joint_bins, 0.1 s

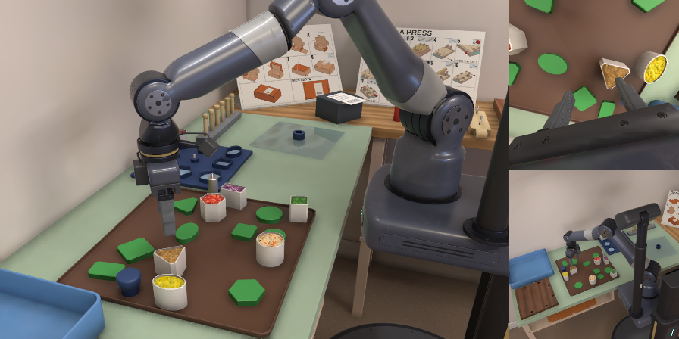R joints -40 51 61 0 67 3, 494 363 102, 0 0 -100, -60 80 0, 67. Torso joints 527. Base. Camera 112 972 537, 30 -85 -44, -94 -33 0

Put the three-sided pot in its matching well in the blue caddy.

124 130 127 128 126 132 156 128 128 128 128
